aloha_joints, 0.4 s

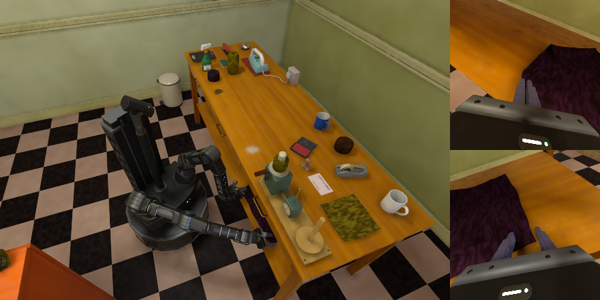R joints -14 91 19 31 -9 27 -42, 756 212 299, 45 59 -67, 79 -61 0, 52. L joints -23 43 -30 130 -88 52 165, 401 406 306, 8 79 -61, 99 -12 -2, 5. Torso joints 21. Camera 908 -446 1823, -42 52 -74, 78 63 0
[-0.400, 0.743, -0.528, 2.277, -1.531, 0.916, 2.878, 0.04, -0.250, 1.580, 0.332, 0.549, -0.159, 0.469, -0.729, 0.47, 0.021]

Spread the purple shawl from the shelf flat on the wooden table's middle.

[-0.400, 0.742, -0.527, 2.276, -1.527, 0.917, 2.874, 0.00, -0.251, 1.533, 0.309, 0.660, -0.165, 0.401, -0.698, 0.11, 0.021]
